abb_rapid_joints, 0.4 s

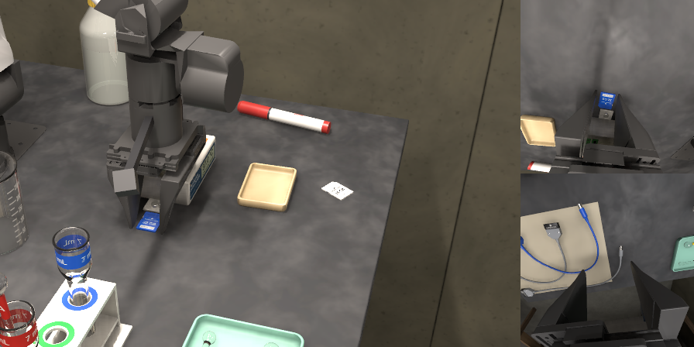R joints -1 26 71 84 87 -3, 399 -297 127, -1 5 -100, -4 100 5, 75. L joints 5 0 130 49 89 95, 307 233 12, 0 -1 -100, -100 -1 0, 34. Camera 604 -421 579, -20 79 -57, 97 26 2
T_ROB_R: MoveAbsJ [-0.6,26.0,71.4,83.5,87.2,-2.9], vmax, fine, tool0;
T_ROB_R: g_MoveTo 75.0;
T_ROB_L: MoveAbsJ [4.8,0.4,130.1,49.4,89.2,95.5], vmax, fine, tool0;
T_ROB_L: g_MoveTo 34.2;

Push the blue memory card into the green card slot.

T_ROB_L: MoveAbsJ [4.6,0.4,130.1,49.4,88.9,95.3], vmax, fine, tool0;
T_ROB_L: g_MoveTo 29.6;
